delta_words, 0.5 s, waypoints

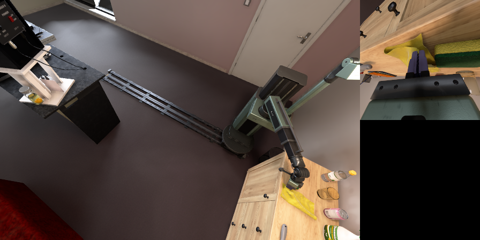R 914 1098 141, 10 93 -36, 76 16 63, 2. Base. Camera 1937, 7 84 53, 100 -8 0

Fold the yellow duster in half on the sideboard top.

R up 25 tipaway 0 close 2
